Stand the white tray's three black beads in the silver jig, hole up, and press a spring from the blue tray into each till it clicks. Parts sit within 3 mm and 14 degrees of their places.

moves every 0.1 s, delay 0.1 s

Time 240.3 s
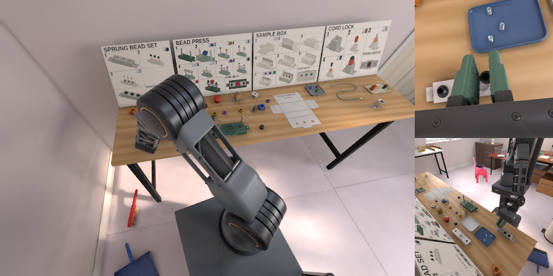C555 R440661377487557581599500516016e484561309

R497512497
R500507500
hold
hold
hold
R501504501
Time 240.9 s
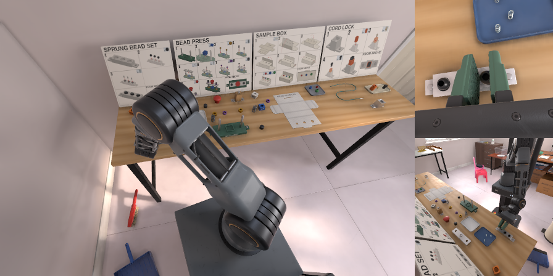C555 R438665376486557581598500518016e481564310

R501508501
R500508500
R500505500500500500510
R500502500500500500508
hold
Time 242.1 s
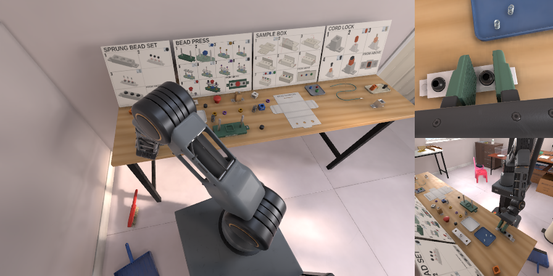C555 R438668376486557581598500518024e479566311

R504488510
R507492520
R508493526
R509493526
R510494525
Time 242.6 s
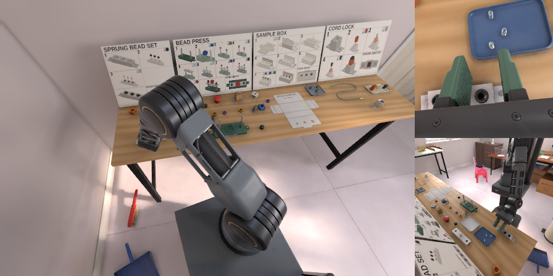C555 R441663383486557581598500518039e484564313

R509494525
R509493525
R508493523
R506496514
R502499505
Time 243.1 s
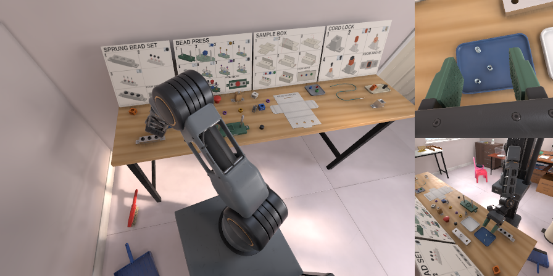C555 R445659397486557581598500518057e488564318

hold
hold
R498507503500500500493
R497513506
R498517506
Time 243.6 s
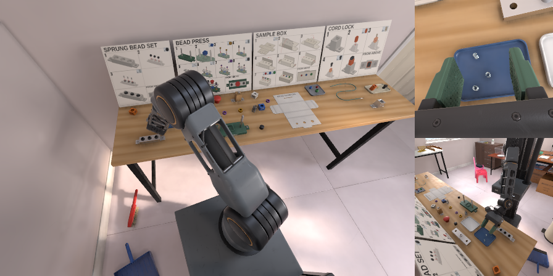C555 R445661399486557581598500518057e488565320

R499517504
R499515503500500501493
R499514502
R500509501500500500493
R500505500
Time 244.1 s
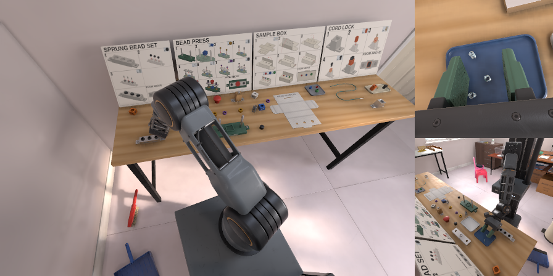C555 R445669401486557581598500518038e486572323

R500501499500500500493
hold
R500500500500500500496
hold
R500500500500500500493
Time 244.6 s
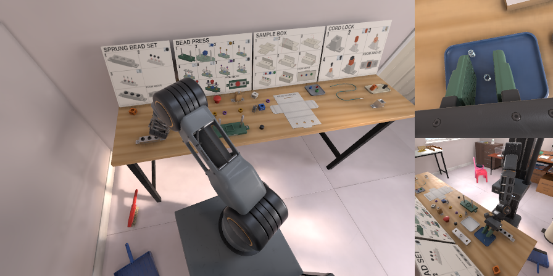C555 R445670401486557581598500518024e485573324

hold
R500500500500500500493
hold
R500500500500500500497
hold
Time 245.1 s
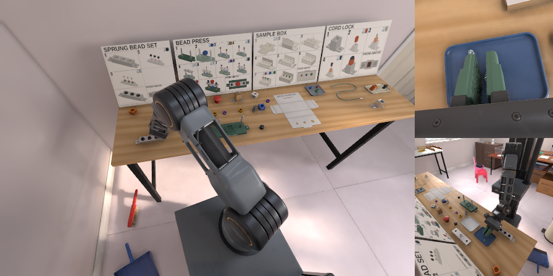C555 R445670401486557581598500518008e485573324

R500500500500500500497
hold
hold
R500500500500500500504
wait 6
R501493500
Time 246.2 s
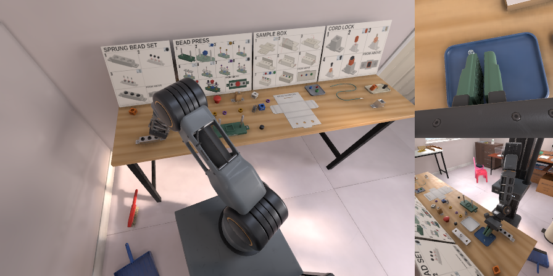C555 R445670401486557581598500518007e485573324

R500486499
R494480496499500500500
R487478491497500499500
R480482481495499499500
R475488472494497499500
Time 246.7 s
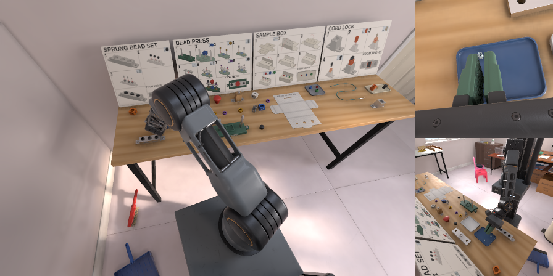C555 R442662399486559580598500518007e486568320

R472494467493496499500
R471497466493496499500
R474499468494496499500
R477500471494497499500
R483504477494498499500
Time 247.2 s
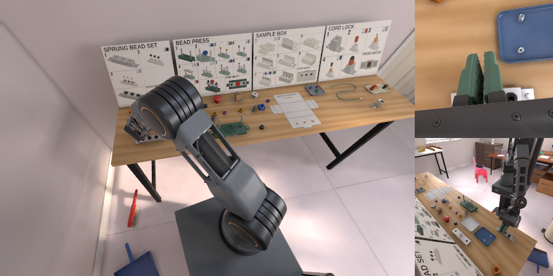C555 R428659382482568571597500524007e483563311

R488507483495499498500
R493510491
R498510497
R500507500
R501503501
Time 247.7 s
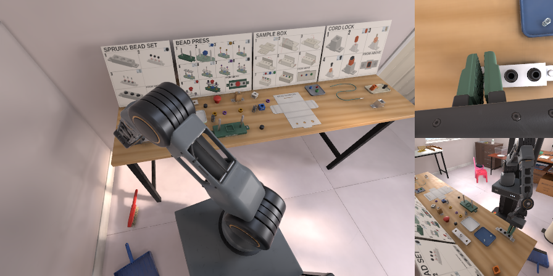C555 R422663374483573566597500526007e479565308

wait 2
R500500500
hold
R500501500
R500503499
R500506499
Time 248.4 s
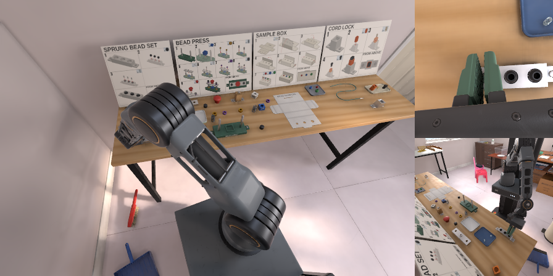C555 R422664374483573566597500526007e479565309

R500506500
R500504500
R500502501
R500501501
R501501500505500501500
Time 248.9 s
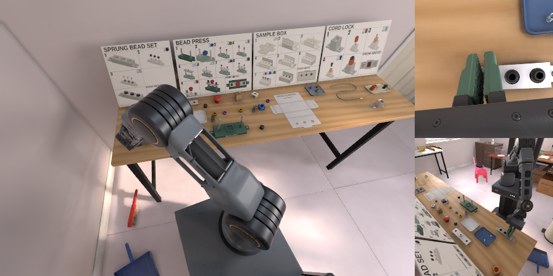C555 R422666374483573566597500526007e478567309

R501501498511500503500
R500501497513500504500
R500500497512500503500
R500500499508499502500
hold
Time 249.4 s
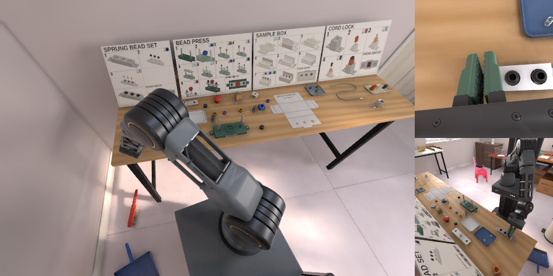C555 R422666373479559578597500526007e475569308

hold
hold
R500500500500500500510
R500500500500500500507
hold
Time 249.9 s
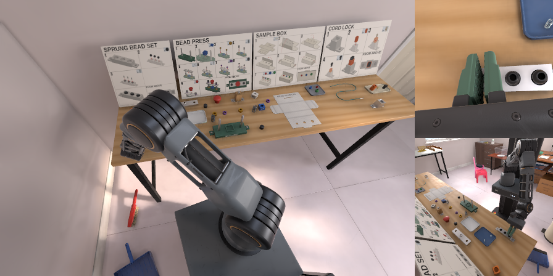C555 R422666373478558579596500526007e475569308

hold
hold
hold
R500498500
R501495499
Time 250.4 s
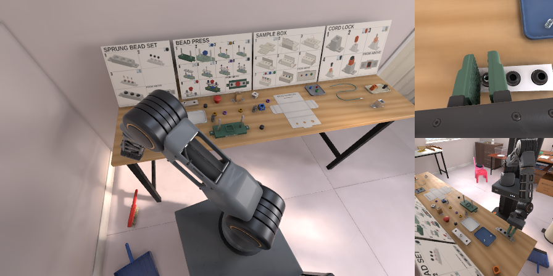C555 R422666373478558579596500526014e475569308

R501495498500500500495
R500497499
R499499500500500500497
hold
hold
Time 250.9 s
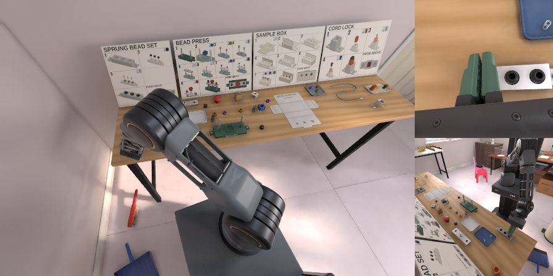C555 R422665373479558579596500526000e476568307

hold
R501501500
R501503500
R500504501
R500503501
R500502500
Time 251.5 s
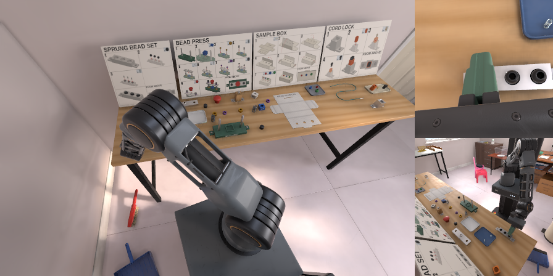C555 R422666373478558579596500526000e475569308

hold
hold
hold
R500494500
R501487502500500500524
R506483510501500501500
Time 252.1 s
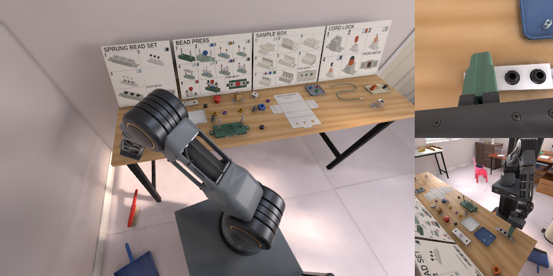C555 R422664373479558579596500526000e476568307

R513485520501500502500
R521493530501500501500
R527503534
R528509532499501499500
R525511528
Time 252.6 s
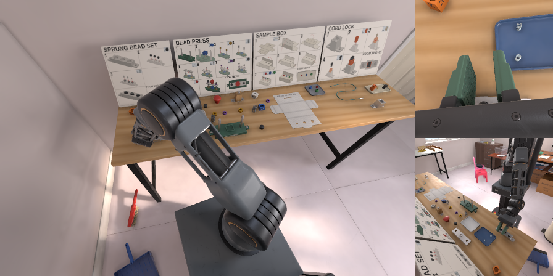C555 R432661386478556580597501526024e482565312

R520512522
R515513515
R508514507
R502513502500500500500
R500510500
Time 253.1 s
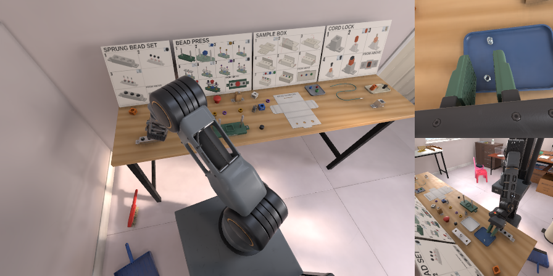C555 R440668395479557579597500526024e485570320

R500505500
hold
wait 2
R500500500500500500493
hold
hold
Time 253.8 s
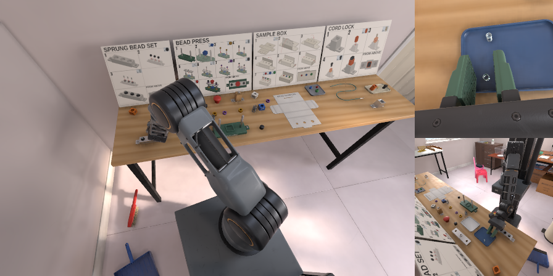C555 R440670395479557579597500526024e484571321

R500500500500500500493
hold
R500500500500500500496
hold
R500499500500500500497
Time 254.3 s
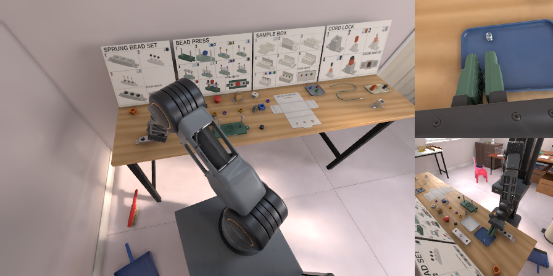C555 R440670395479557579597500526007e484572322

hold
R500500500
hold
hold
hold
R500493500
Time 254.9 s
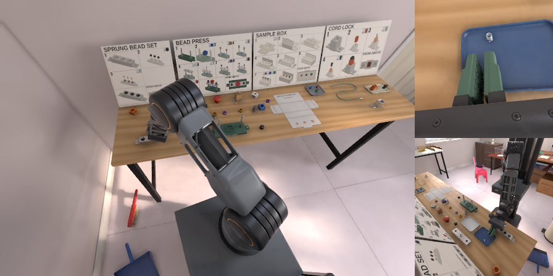C555 R440670395479557579597500526006e484572321

R499486499
R496483493498500499500
R492483485495500498500
R487484476493500498500
R483486470492500498500
